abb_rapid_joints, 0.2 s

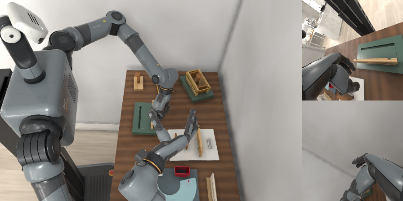R joints 7 44 24 120 -76 59 -118, 467 -194 1443, 5 100 3, 99 -5 -10, 96, tips 17 -13 122, 29 106 124, 6 107 125, -18 107 121. L joints 64 60 -80 106 103 -58 -100, 504 121 988, 34 -8 -94, 77 59 24, 34, tips 17 -22 123, 26 -72 125, 6 -72 125, -13 -40 66. Torso joints 825. Camera 364 -571 2024, 7 60 -80, 99 -11 0
T_ROB_R: MoveAbsJ [7.0,44.3,24.3,119.6,-75.9,58.6,-117.9], vmax, fine, tool0;
T_ROB_R: g_MoveTo 96.0;
T_ROB_R: Set_thumb [16.8,-12.7,121.9];
T_ROB_R: Set_index [29.1,105.9,123.5];
T_ROB_R: Set_middle [5.6,107.0,124.6];
T_ROB_R: Set_ring [-18.0,106.8,121.1];
T_ROB_L: MoveAbsJ [63.6,59.8,-80.2,105.7,103.5,-58.1,-100.3], vmax, fine, tool0;
T_ROB_L: g_MoveTo 33.9;
T_ROB_L: Set_thumb [16.6,-21.6,123.3];
T_ROB_L: Set_index [25.8,-72.2,124.9];
T_ROB_L: Set_middle [5.6,-71.8,124.6];
T_ROB_L: Set_ring [-13.1,-39.9,66.3];
Set_torso [825.2];

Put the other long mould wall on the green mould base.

T_ROB_R: MoveAbsJ [7.0,44.3,24.3,119.5,-75.9,58.6,-117.9], vmax, fine, tool0;
T_ROB_L: MoveAbsJ [60.2,60.5,-77.7,105.3,103.1,-48.6,-92.5], vmax, fine, tool0;
T_ROB_L: Set_thumb [16.6,-20.9,123.3];
T_ROB_L: Set_index [25.6,-72.3,124.9];
T_ROB_L: Set_ring [-13.3,-39.9,66.4];
